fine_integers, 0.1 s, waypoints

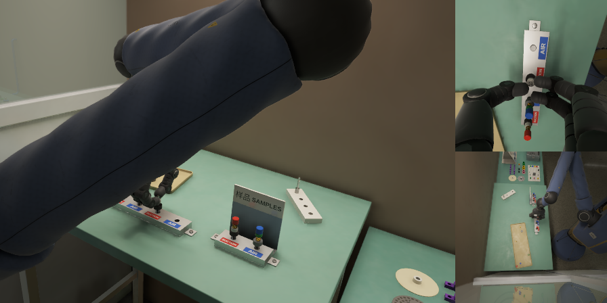R 381 -566 51, 0 0 -100, -69 72 0, 5, tips 0 -15 159, 15 14 160, -15 10 159. Base. Camera -394 -479 501, 88 -30 -37, -28 -95 9
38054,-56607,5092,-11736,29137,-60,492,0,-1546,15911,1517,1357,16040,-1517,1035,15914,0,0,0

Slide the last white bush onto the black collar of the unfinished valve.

38044,-56689,4541,-11740,29125,-78,0,0,-1275,15760,1517,1046,15874,-1517,1079,15922,9,-3,7
